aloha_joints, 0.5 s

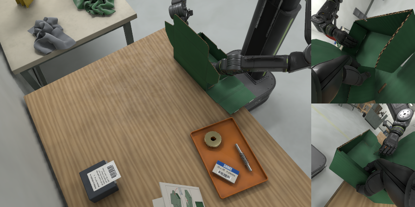R joints 42 30 -61 92 -107 65 135, 457 -45 817, 1 -5 -100, -1 100 -5, 30, tips 13 24 104, 18 65 105, 3 68 105, -10 66 102, -23 68 92. L joints 45 53 -70 97 84 -42 -65, 494 170 823, 32 2 -95, 0 100 2, 0, tips 25 -40 102, 17 -45 105, 4 -37 101, -10 -35 100, -23 -47 91. Torso joints 754. Base. Camera 1034 694 1872, -21 -45 -87, -85 52 -6
[0.793, 0.917, -1.222, 1.700, 1.460, -0.732, -1.131, 0.00, 0.025, -0.040, 0.102, 0.017, -0.045, 0.105, 0.004, -0.037, 0.101, -0.010, -0.035, 0.100, -0.023, -0.047, 0.091, 0.725, 0.527, -1.067, 1.602, -1.874, 1.134, 2.349, 0.38, 0.013, 0.024, 0.104, 0.018, 0.065, 0.105, 0.003, 0.068, 0.105, -0.010, 0.066, 0.102, -0.023, 0.068, 0.092, 0.754, 0.000, 0.000, 0.000]

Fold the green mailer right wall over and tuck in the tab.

[0.789, 0.919, -1.219, 1.701, 1.467, -0.724, -1.140, 0.00, 0.018, -0.069, 0.082, 0.016, -0.022, 0.092, 0.004, -0.033, 0.098, -0.010, -0.035, 0.099, -0.022, -0.047, 0.091, 0.707, 0.535, -1.053, 1.593, -1.843, 1.112, 2.313, 0.09, 0.015, 0.042, 0.098, 0.017, 0.055, 0.103, 0.003, 0.063, 0.104, -0.010, 0.062, 0.102, -0.023, 0.068, 0.092, 0.754, 0.000, 0.000, 0.000]
